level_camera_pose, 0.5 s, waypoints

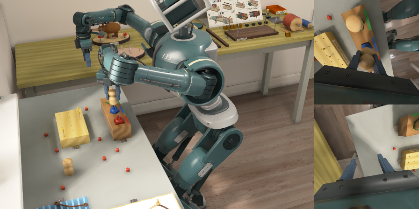R -353 795 1681, 1 100 -1, 33 -1 -94, 64. L -206 836 1411, 0 100 0, 97 0 -25, 36. Base. Camera 970, -1 53 85, 100 2 0
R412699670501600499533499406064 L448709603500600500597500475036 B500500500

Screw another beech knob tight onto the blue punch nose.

L448715603500600500597500475026
